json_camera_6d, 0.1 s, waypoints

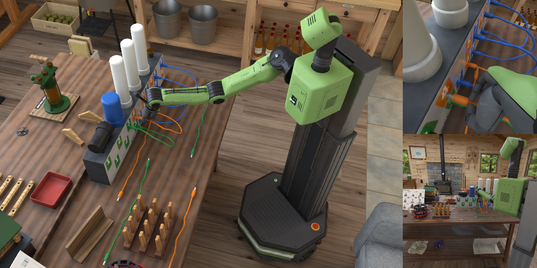R -277 -61 1941, -45 76 47, 25 -40 88, 0, tips 16 38 106, 19 54 108, 7 45 63, -10 43 56. Base. Camera 2345, 0 -65 -76
{"arm": {"position": [-0.277, -0.061, 1.941], "rotation": [-0.858, -0.513, 0.011, 0.249, -0.398, 0.883], "gripper": 0.000, "thumb": [0.016, 0.038, 0.106], "index": [0.019, 0.054, 0.108], "middle": [0.007, 0.045, 0.063], "ring": [-0.010, 0.043, 0.056]}, "base": [0.000, 0.000, 0.000]}

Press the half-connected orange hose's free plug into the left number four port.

{"arm": {"position": [-0.284, -0.065, 1.939], "rotation": [-0.860, -0.510, 0.007, 0.241, -0.395, 0.886], "gripper": 0.000, "thumb": [0.020, 0.053, 0.097], "index": [0.022, 0.040, 0.098], "middle": [0.007, 0.045, 0.063], "ring": [-0.010, 0.043, 0.056]}, "base": [0.000, 0.000, 0.000]}
